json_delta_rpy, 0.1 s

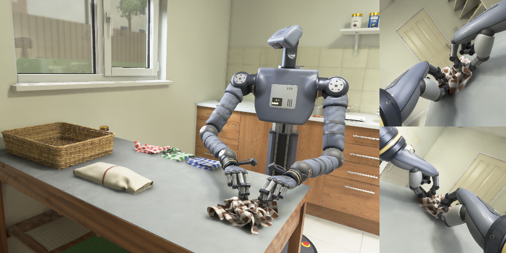R 681 -33 28, 58 33 -74, 65 37 67, 0, tips 17 45 119, 23 59 123, 6 60 122, -10 40 64, -21 39 57. L 697 44 27, 62 -25 -75, -69 28 -67, 7, tips 16 -38 122, 23 -59 124, 6 -60 124, -10 -40 63, -21 -39 57. Base. Camera 1599 169 463, -89 -40 -21, -42 91 4

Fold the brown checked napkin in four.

{"right": {"thumb": {"thumb_x": -0.9, "thumb_y": -4.8, "thumb_z": 3.8}, "index": {"index_x": 0.3, "index_y": 1.7, "index_z": 2.2}, "middle": {"middle_x": 0.7, "middle_y": 1.5, "middle_z": 2.3}, "ring": {"ring_x": 0.0, "ring_y": 0.0, "ring_z": -1.2}, "little": {"little_x": 0.0, "little_y": 1.0, "little_z": -1.8}}, "left": {"grip": 0.11, "thumb": {"thumb_x": 0.1, "thumb_y": 2.2, "thumb_z": 1.6}, "middle": {"middle_x": 0.0, "middle_y": -1.3, "middle_z": 1.0}}}
